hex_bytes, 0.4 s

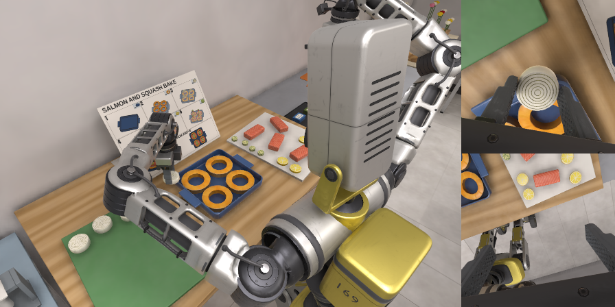R 303 331 789, 0 100 0, 77 0 64, 110. L -186 670 660, 0 100 0, -2 0 100, 50. Base. Camera 755, 2 65 76, 100 -3 0

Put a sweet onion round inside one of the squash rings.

80080080080080080000045CA8B7FA80B80381E8CC800800800
